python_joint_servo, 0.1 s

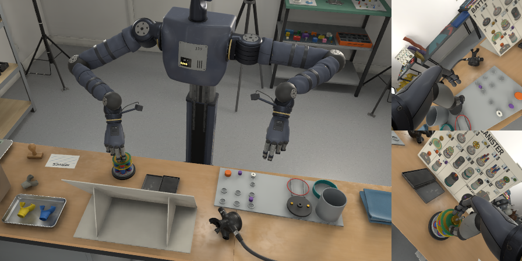R joints 45 57 -63 119 43 -61 38, 488 -189 99, -1 -1 -100, 91 41 -1, 28, tips 15 25 125, 24 68 125, 6 68 125, -10 40 65, -22 39 58. L joints 88 93 -88 128 66 -60 41, 440 380 234, 0 0 -100, -100 0 0, 31, tips 15 -24 125, 24 -70 126, 6 -70 125, -10 -40 66, -21 -39 59. Torso joints 830. Base. Camera 1375 335 1112, -73 -18 -66, -26 96 3
right.servo_j([0.786, 0.997, -1.094, 2.085, 0.748, -1.059, 0.656])
right.gripper.move(0.028)
right.move_thumb(0.015, 0.025, 0.125)
right.move_index(0.024, 0.068, 0.125)
right.move_middle(0.006, 0.068, 0.125)
right.move_ring(-0.010, 0.040, 0.065)
right.move_little(-0.022, 0.039, 0.058)
left.servo_j([1.530, 1.632, -1.537, 2.241, 1.160, -1.047, 0.717])
left.gripper.move(0.031)
left.move_thumb(0.015, -0.024, 0.125)
left.move_index(0.024, -0.070, 0.126)
left.move_middle(0.006, -0.070, 0.125)
left.move_ring(-0.010, -0.040, 0.066)
left.move_little(-0.021, -0.039, 0.059)
torso.move(0.830)
base.move(0.000, 0.000, 0.000)

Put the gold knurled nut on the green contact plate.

right.servo_j([0.899, 1.046, -1.183, 1.987, 1.112, -0.872, 0.135])
right.move_thumb(0.015, 0.024, 0.124)
right.move_index(0.025, 0.068, 0.125)
right.move_ring(-0.010, 0.040, 0.066)
right.move_little(-0.021, 0.039, 0.059)
left.servo_j([1.532, 1.631, -1.534, 2.238, 1.166, -1.049, 0.713])
left.gripper.move(0.030)
left.move_ring(-0.010, -0.041, 0.067)
torso.move(0.828)
